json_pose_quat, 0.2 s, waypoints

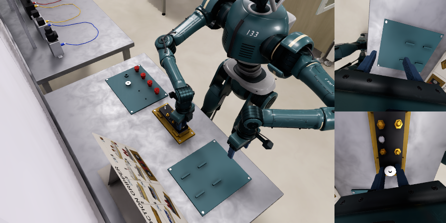R 454 57 63, 0 -1 -100, -98 -19 1, 27. L 397 333 167, 0 0 -100, 100 -2 0, 69. Base. Camera 911 584 1035, -36 -51 -78, -81 58 0
{"right": {"position": [0.454, 0.057, 0.063], "rotation": [0.004, 0.772, -0.635, 0.001], "gripper": 0.027}, "left": {"position": [0.397, 0.333, 0.167], "rotation": [0.002, -0.713, -0.701, 0.001], "gripper": 0.069}, "base": [0.000, 0.000, 0.000]}

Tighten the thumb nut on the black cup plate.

{"right": {"position": [0.454, 0.059, 0.063], "rotation": [0.004, 0.403, -0.915, 0.002], "gripper": 0.015}, "left": {"rotation": [-0.002, -0.715, -0.699, 0.002]}, "base": [0.000, 0.001, 0.000]}
